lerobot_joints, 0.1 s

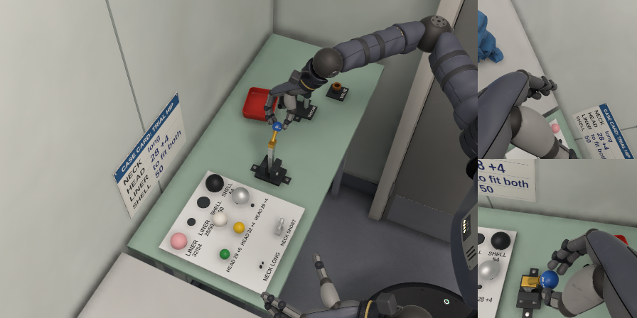R joints 108 74 -102 108 -103 65 -98, 556 -347 1012, 10 44 -89, 81 -56 -19, 25, tips 16 24 124, 24 64 125, 7 65 124, -10 43 56, -22 41 51. L joints 42 48 -16 144 -143 83 -41, 499 169 1169, 62 -77 -14, -73 -63 26, 96, tips 15 12 123, 21 -106 124, 4 -106 125, -13 -107 122, -28 -104 102. Torso joints 648. Camera 524 557 2058, 9 -59 -80, -99 -11 -3
{"right_j1.pos": 108.1, "right_j2.pos": 74.4, "right_j3.pos": -102.0, "right_j4.pos": 108.1, "right_j5.pos": -103.2, "right_j6.pos": 64.8, "right_j7.pos": -97.6, "right_grip.pos": 26, "right_thumb_x.pos": 15.7, "right_thumb_y.pos": 24.2, "right_thumb_z.pos": 123.9, "right_index_x.pos": 24.3, "right_index_y.pos": 64.3, "right_index_z.pos": 125.0, "right_middle_x.pos": 6.6, "right_middle_y.pos": 64.7, "right_middle_z.pos": 124.3, "right_ring_x.pos": -10.5, "right_ring_y.pos": 42.9, "right_ring_z.pos": 56.1, "right_little_x.pos": -22.0, "right_little_y.pos": 41.4, "right_little_z.pos": 51.0, "left_j1.pos": 41.8, "left_j2.pos": 48.3, "left_j3.pos": -16.2, "left_j4.pos": 143.9, "left_j5.pos": -142.9, "left_j6.pos": 82.9, "left_j7.pos": -41.4, "left_grip.pos": 100, "left_thumb_x.pos": 15.0, "left_thumb_y.pos": 12.0, "left_thumb_z.pos": 123.1, "left_index_x.pos": 21.1, "left_index_y.pos": -105.6, "left_index_z.pos": 124.2, "left_middle_x.pos": 4.0, "left_middle_y.pos": -106.2, "left_middle_z.pos": 125.3, "left_ring_x.pos": -12.6, "left_ring_y.pos": -106.9, "left_ring_z.pos": 121.5, "left_little_x.pos": -28.2, "left_little_y.pos": -104.4, "left_little_z.pos": 102.2, "t1.pos": 647.7}

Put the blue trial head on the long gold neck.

{"right_j1.pos": 107.5, "right_j2.pos": 77.6, "right_j3.pos": -101.0, "right_j4.pos": 108.3, "right_j5.pos": -100.5, "right_j6.pos": 61.6, "right_j7.pos": -97.9, "right_grip.pos": 30, "right_thumb_x.pos": 15.7, "right_thumb_y.pos": 23.2, "right_thumb_z.pos": 124.4, "right_index_x.pos": 24.4, "right_index_y.pos": 67.3, "right_index_z.pos": 125.0, "right_middle_x.pos": 6.6, "right_middle_y.pos": 67.6, "right_middle_z.pos": 124.6, "right_ring_x.pos": -10.6, "right_ring_y.pos": 42.0, "right_ring_z.pos": 57.6, "right_little_x.pos": -21.8, "right_little_y.pos": 41.5, "right_little_z.pos": 52.5, "left_j1.pos": 41.8, "left_j2.pos": 48.2, "left_j3.pos": -16.4, "left_j4.pos": 143.8, "left_j5.pos": -143.2, "left_j6.pos": 82.9, "left_j7.pos": -41.4, "left_grip.pos": 100, "left_thumb_x.pos": 15.0, "left_thumb_y.pos": 12.0, "left_thumb_z.pos": 123.1, "left_index_x.pos": 21.1, "left_index_y.pos": -105.6, "left_index_z.pos": 124.2, "left_middle_x.pos": 4.0, "left_middle_y.pos": -106.2, "left_middle_z.pos": 125.3, "left_ring_x.pos": -12.6, "left_ring_y.pos": -106.9, "left_ring_z.pos": 121.5, "left_little_x.pos": -28.2, "left_little_y.pos": -104.4, "left_little_z.pos": 102.2, "t1.pos": 647.8}
